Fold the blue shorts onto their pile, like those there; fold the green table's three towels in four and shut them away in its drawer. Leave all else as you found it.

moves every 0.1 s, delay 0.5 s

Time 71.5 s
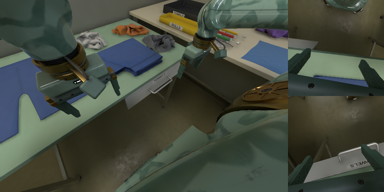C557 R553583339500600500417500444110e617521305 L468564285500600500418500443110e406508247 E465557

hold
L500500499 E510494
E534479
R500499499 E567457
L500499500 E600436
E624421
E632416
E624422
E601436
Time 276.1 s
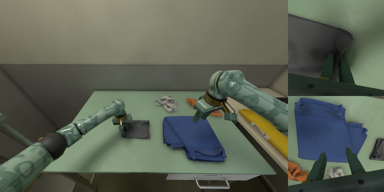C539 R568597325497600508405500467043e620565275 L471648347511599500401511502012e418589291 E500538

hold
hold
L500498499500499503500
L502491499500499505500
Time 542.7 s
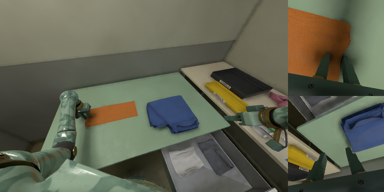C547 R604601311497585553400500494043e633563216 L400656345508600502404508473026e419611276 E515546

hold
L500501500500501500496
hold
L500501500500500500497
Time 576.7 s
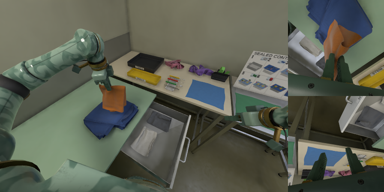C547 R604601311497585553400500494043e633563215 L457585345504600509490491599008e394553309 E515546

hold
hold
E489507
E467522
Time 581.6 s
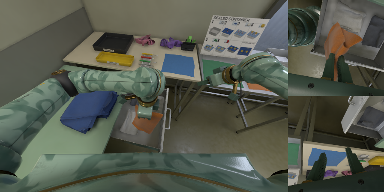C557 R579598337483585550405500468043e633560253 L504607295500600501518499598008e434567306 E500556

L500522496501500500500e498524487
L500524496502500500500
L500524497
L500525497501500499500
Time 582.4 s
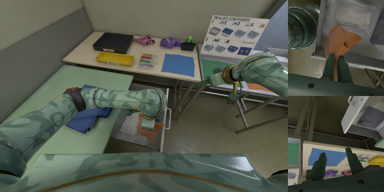C557 R579598337483585550405500468043e633560253 L507624290500600502523498597008e436584297 E500556

L500522499502500499500
L500520501503500499500
L501518503503500499500
L502517507503501499500
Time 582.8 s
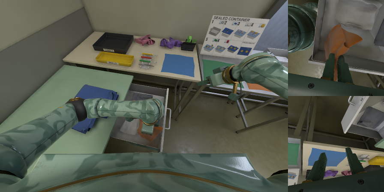C557 R579598337483585550405500468043e633560253 L507634289500600504522496597008e435590293 E500556

L502517510503500499500
L502516513504500499500
L503515514504500499500
L504515515503500499500
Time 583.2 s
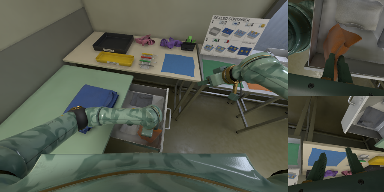C557 R579598337483585550405500468043e633560253 L507643289501600506522494597008e434596287 E500556

L504515516503500499500
L503514516504500499500
L503514515504500499500
L503514515504500499500
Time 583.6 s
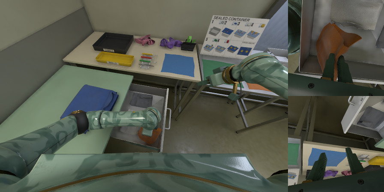C557 R579598337483585550405500468043e633560253 L508651293502599511523489597008e434598284 E500556

L503514514504500499500
L503514514504500499500
L503514515505500498500
L503514515505500498500
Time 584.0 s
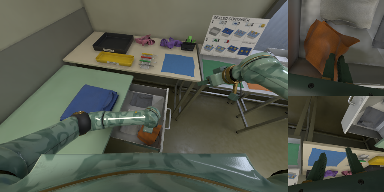C557 R579598337483585550405500468043e633560253 L509657300503599515522485596008e435599283 E500556

L503514515504500499500
L503513515504500499500
L503512514504500499500
L503512514505500499500
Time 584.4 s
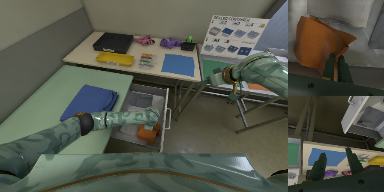C557 R579598337483585550405500468043e633560253 L511664306504598520522479595008e437600283 E500556

L503511514505500499500
L503510513504500499500
L503510512504500499500
L502510513504500499500
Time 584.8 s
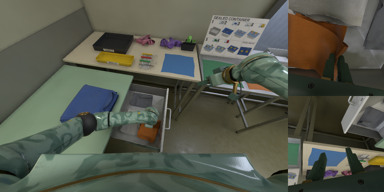C557 R579598337483585550405500468043e633560253 L512670313506596527522473594008e440600283 E500556

L503509512504500499500
L503508512504500499500
L503508511504500499500
L502507511504501499500
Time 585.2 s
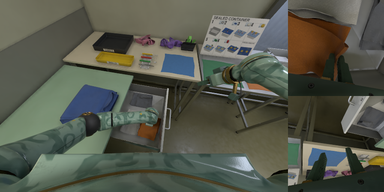C557 R579598337483585550405500468043e633560253 L514676319507594533521466592008e444600282 E500556

L502507511504501499500
L502506511504500499500
L502505510503500499500
L501503506502500499500
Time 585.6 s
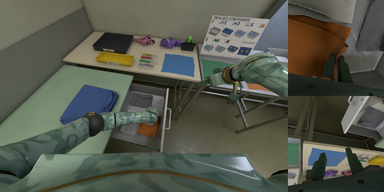C557 R579598337483585550405500468043e633560253 L515680325508592538521461590008e448599282 E500556

hold
hold
hold
L500500500500500500490
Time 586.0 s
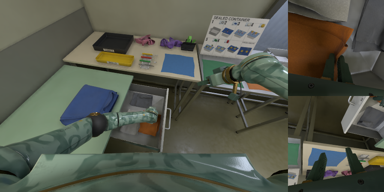C557 R579598337483585550405500468043e633560253 L516683329510590543521456587009e451599282 E500556

hold
L500500501500500500510
L500499501500500500514
L500498501500500500507
L500498502
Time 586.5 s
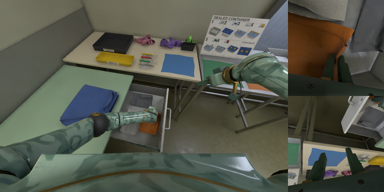C557 R579598337483585550405500468043e633560253 L516683330510589544520454587009e452599282 E500556

L500497502
L500492503
L500488504
L501483504
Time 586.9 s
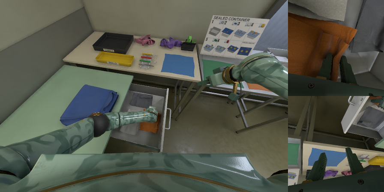C557 R579598337483585550405500468043e633560253 L517683331510589544521455587017e452599282 E500556

L501481501499499500503
L498480497494497501500
L496479491490496502504
L494478484488495502500e491495507
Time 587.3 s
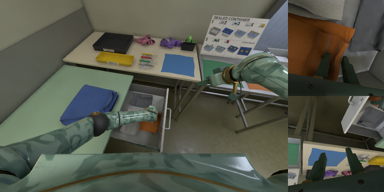C557 R579598337483585550405500468043e633560253 L517682332510589544521455587026e452599282 E500556

L491478477487495502503
L489477470487495502500
L486476464487495502504
L485475459488495502500
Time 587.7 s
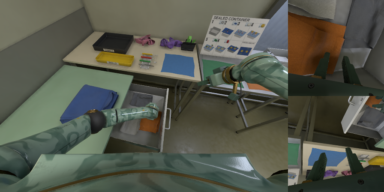C557 R579598337483585550405500468043e633560253 L517674332509591541519458589029e449597285 E500556

L486477461489495502500
L491487476493497502500
L496496491
hold
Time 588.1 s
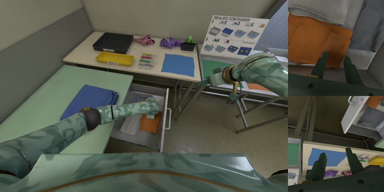C557 R579598337483585550405500468043e633560253 L512663321504597523513477596040e441597286 E500556

hold
R498512494497502504500 L498485496499496499500
R497525488494503508500 L495470493498492498503
R497530486492504510500 L493465493498490498500
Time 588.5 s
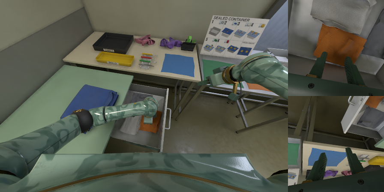C557 R579598337483585550405500468043e633560253 L508656309501599511508489599040e436598285 E500556

R497529487492504510500 L491466494498490498500
R497529487492504510500 L489467495498490497500
R497528486492504510500 L488468497498490497500
R497528486492504510500 L488470499498490498500
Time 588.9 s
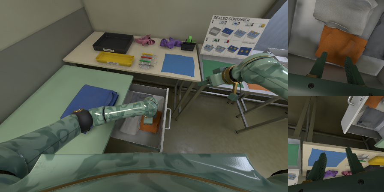C557 R579600336482585549405498469043e633560252 L507653308501599510506490599040e436597285 E500556

R497527487493504509500 L488472501498490498503
R496526487493504509500 L485473503499488497500
R495525487493503508497 L483474504500487496500
R495524487494503508500 L480475506500487495500
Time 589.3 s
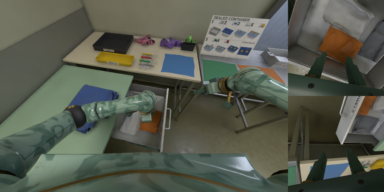C557 R578613331472587540405480476043e633561248 L503639306504600508492492599043e430594289 E500556

R494523487494503508500 L478476509500486495500
R494524487494503508500 L475477510501486495500
R494523488494503507500 L474479511501486496503
R493522488494503508500 L472480511501486496500
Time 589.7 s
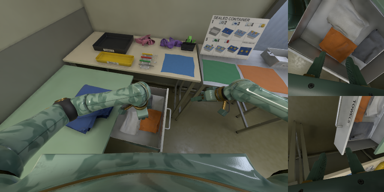C557 R576625325461586533408465484043e633564246 L498627306507600507476495597046e423587293 E500556

R493522489494503508500 L472482512501486495500
R493521491494504508500 L473485512501486495500e474493488
R493521493494503507500 L475487512501486496500e477495487
R492520494495502506500 L477489512502487496500e480495488
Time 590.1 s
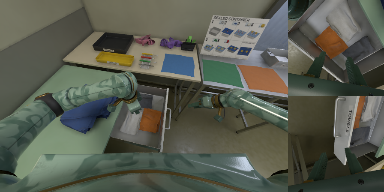C557 R574637319451583527413451493040e632569244 L487615310513599510454497589046e409579293 E500556

R492519495496502505500 L478491512504487497503
R491519495497502504500 L478492512504486497500
R490518496497502503500 L478491513504486497500
R488518497497502503500 L478493514505486498500
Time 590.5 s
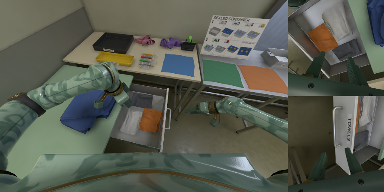C557 R571645316444580522418442501040e630573243 L477609315517597514439499579049e400575290 E500556

R487518498497501504500 L479493514505486498500
R487518499497501504500 L480494514504486497500
R487516499497502504500 L480495515504486497503
R486516500497502504500 L480497515505486498500
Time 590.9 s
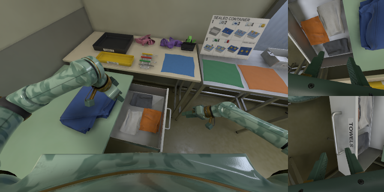C557 R568653314438576519423436507040e626580243 L467605320519596522424500565052e391573285 E500556

R486514501497502503500 L482498514505487498500
R491508501 L489499509503492498500
R497503500
hold
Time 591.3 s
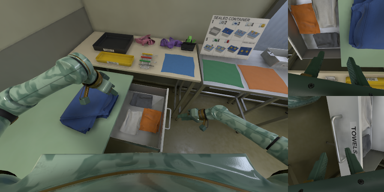C557 R563662313434573517427432512040e621587244 L458602326517593532412500548052e385571280 E500556

hold
hold
hold
hold
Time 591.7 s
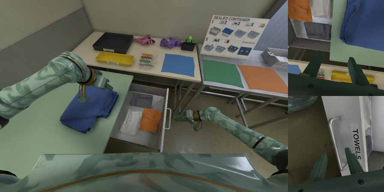C557 R557667313431571516431430516040e616592245 L451601332514591540405501532055e382570277 E500556

hold
R501500500
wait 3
R495505501
R490510502500500501500
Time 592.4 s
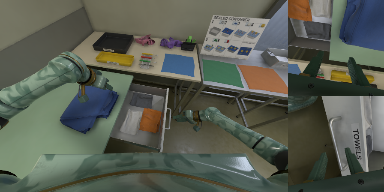C557 R557667313432571516431430516040e616592245 L451601332514591540405501532055e382570277 E500556

R487512503
R487511503
R487511502
R488512502
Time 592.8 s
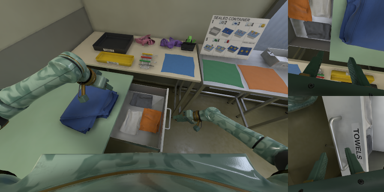C557 R558668313432571516431430516040e616592245 L451601332514591540405501532055e382570277 E500556

R488512502
R488511502
R493506501
R498502501
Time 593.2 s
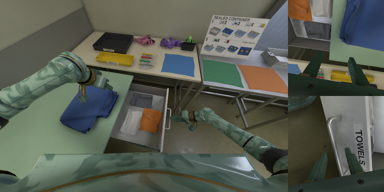C557 R552673314431570516432429516040e612596247 L451601332514591540405501532055e382570277 E500556

R500500500
hold
R500499499500499500493
hold
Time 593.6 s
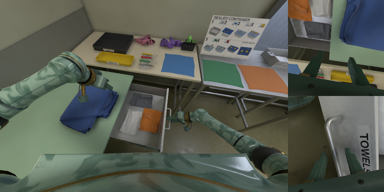C557 R547678315431570516431429516040e606600249 L451601332514591540405501532055e382570277 E500556

R500500500
R500500500500500500493
hold
hold
R500500500500500500493
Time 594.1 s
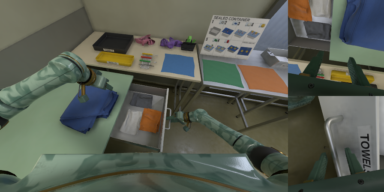C557 R547678315431570516431429516033e606600249 L451601332514591540405501532055e382570277 E500556

hold
R500499500500500500494
hold
hold
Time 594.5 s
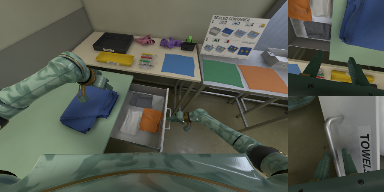C557 R547678315431570516431429516026e606600250 L451601332514591540405501532055e382570277 E500556

R500500499500500500495
hold
R499499500500500500496
hold
